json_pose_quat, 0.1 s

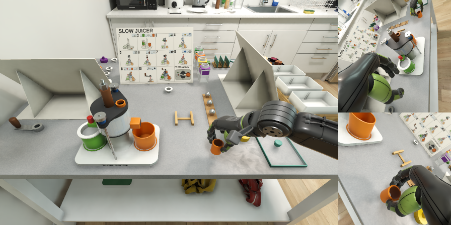R 452 -163 891, -1 3 -100, 86 50 1, 29, tips 15 26 124, 24 70 125, 6 70 125, -10 41 58, -21 40 53. L 388 414 1127, 0 0 -100, -57 82 0, 33, tips 15 -23 125, 24 -71 125, 7 -71 125, -10 -40 66, -21 -40 59. Base. Head 0 41. Camera 106 1 1338, 75 0 -66, 0 -100 0
{"right": {"position": [0.452, -0.163, 0.891], "rotation": [0.013, -0.499, -0.867, -0.011], "gripper": 0.029, "thumb": [0.015, 0.026, 0.124], "index": [0.024, 0.070, 0.125], "middle": [0.006, 0.070, 0.125], "ring": [-0.010, 0.041, 0.058], "little": [-0.021, 0.040, 0.053]}, "left": {"position": [0.388, 0.414, 1.127], "rotation": [0.001, 0.298, -0.954, 0.000], "gripper": 0.033, "thumb": [0.015, -0.023, 0.125], "index": [0.024, -0.071, 0.125], "middle": [0.007, -0.071, 0.125], "ring": [-0.010, -0.040, 0.066], "little": [-0.021, -0.040, 0.059]}, "base": [0.000, 0.000, 0.000], "head": [0.000, 0.722]}

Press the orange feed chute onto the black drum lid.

{"right": {"position": [0.453, -0.160, 0.940], "rotation": [0.013, -0.503, -0.864, -0.011], "gripper": 0.014, "thumb": [0.017, 0.042, 0.119], "index": [0.023, 0.061, 0.123], "middle": [0.006, 0.063, 0.123], "ring": [-0.010, 0.042, 0.056], "little": [-0.021, 0.041, 0.052]}, "left": {"position": [0.387, 0.414, 1.128], "index": [0.024, -0.072, 0.126]}, "head": [-0.002, 0.723]}
